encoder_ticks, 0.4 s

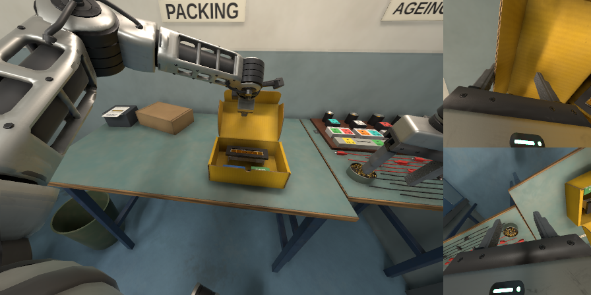R joints 105 53 -89 107 -84 92 -126, 450 -219 153, 17 4 -99, 0 100 4, 66. L joints 119 22 -122 87 -118 62 0, 647 150 182, 77 19 -60, -59 -14 -80, 77. Torso joints 302. Base. Head 22 38. Camera 120 32 388, 73 29 -62, 37 -93 0
3242,2655,1035,3268,1093,3095,619,66,3397,2303,660,3034,710,2749,2043,77,302,0,0,2048,2297,2481

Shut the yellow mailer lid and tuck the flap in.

3242,2655,1035,3268,1093,3095,619,66,3392,2302,714,2958,910,2795,1872,108,302,0,0,2048,2297,2481
